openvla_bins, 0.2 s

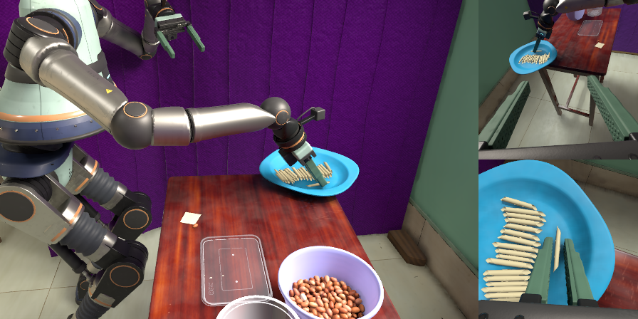R 194 47 956, 53 63 57, 34 46 -82, 15. L -148 -309 1114, 48 76 -44, -86 31 -40, 80. Camera 516, 2 -88 -48

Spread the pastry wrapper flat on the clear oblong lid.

122 114 117 127 125 128 140 128 128 128 128 128 128 255
